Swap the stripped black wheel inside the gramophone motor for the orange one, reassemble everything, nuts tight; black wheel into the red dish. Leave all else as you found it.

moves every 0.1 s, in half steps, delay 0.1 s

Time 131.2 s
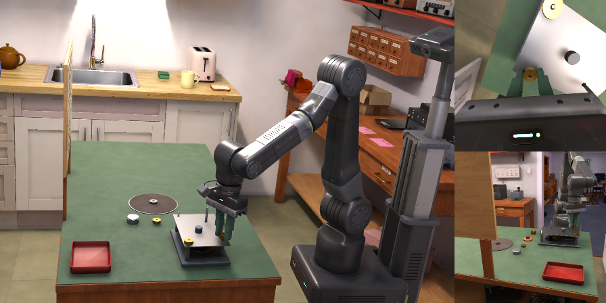C519 R515684605500600500421500562024e584570633

R502500501500392500500
R502500501500392500500
R500498503500392500500
R500498503500392500500
R502498501500392500500
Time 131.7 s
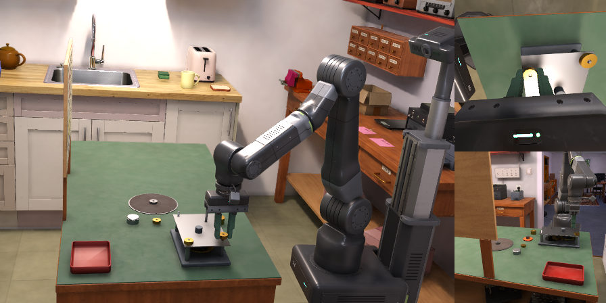C519 R515684605500600500407501463024e584570632

R502498501500392500500
R500498500499392502500
R500498500499392502500
R502498501500392500500
R502498501500394500500
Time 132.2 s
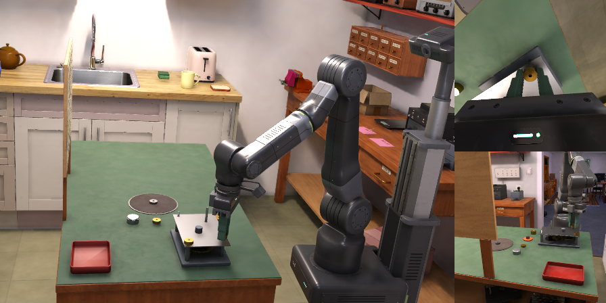C519 R515684605500600500484500401024e584570633

R502498501500428500500
hold
R502498501500496500500
hold
hold
R502484501
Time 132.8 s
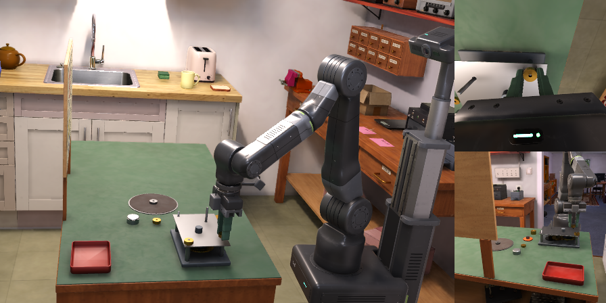C519 R515683605500600500536500407024e584570633

R500466500
R490460505500512500500
R475464513500528500500
R453474520500550500500
R434488527500570500500
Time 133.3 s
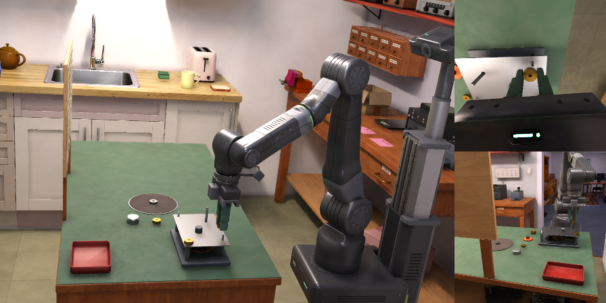C519 R512676606500600500527500404024e586569635

R423500533500582500500
R419506535500588500500
R417512537502590501500
R417516537502590501500
R419518535502588501500
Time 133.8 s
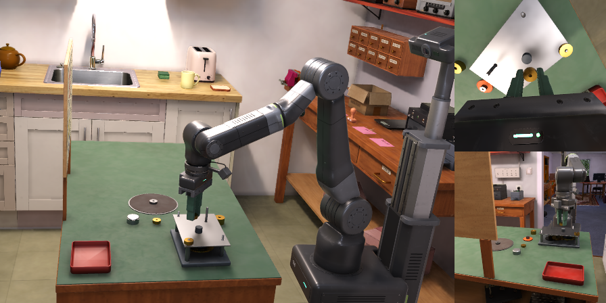C519 R491676614501600500451500413024e571574632

R420520534502588501500
R420522534499590502500
R420524536499590502500
R420526536502590501500
R419528535502590501500
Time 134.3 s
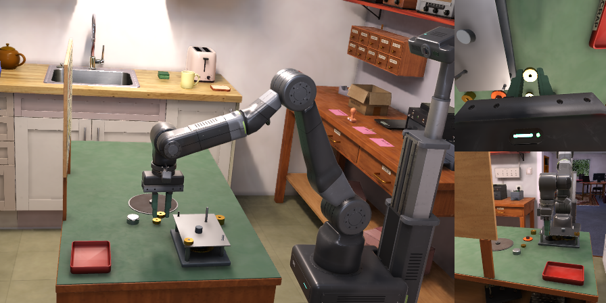C519 R468682624501600500402501481024e551584632

R419532535500588500500
R419534535500588500500
R424536532502586501500
R430538529500580503500
R448538523500560503500
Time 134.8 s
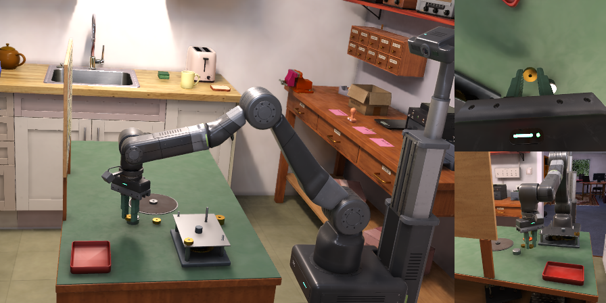C519 R445692633501600500421501561024e531599634

R468536515500536500500
R486528507500518500500
R497520503500506503516
R502510501
R503502500500500500500
